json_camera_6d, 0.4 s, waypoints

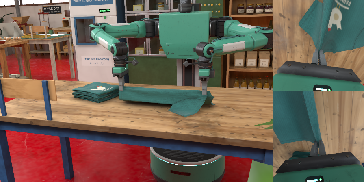R -79 -17 1586, 5 96 28, -32 28 -90, 6. L 334 6 1446, 5 96 29, 33 -29 90, 4. Base. Camera 532, -5 -96 -29
{"right": {"position": [-0.079, -0.017, 1.586], "rotation": [0.945, 0.049, -0.324, -0.324, 0.277, -0.905], "gripper": 0.006}, "left": {"position": [0.334, 0.006, 1.446], "rotation": [-0.943, -0.054, 0.329, 0.330, -0.291, 0.898], "gripper": 0.004}, "base": [0.000, 0.000, 0.000]}

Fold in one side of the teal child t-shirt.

{"right": {"position": [-0.080, -0.028, 1.579], "rotation": [0.945, 0.052, -0.323, -0.324, 0.266, -0.908], "gripper": 0.007}, "left": {"position": [0.334, -0.006, 1.439], "rotation": [-0.943, -0.057, 0.328, 0.331, -0.281, 0.901], "gripper": 0.001}, "base": [0.000, 0.000, 0.000]}
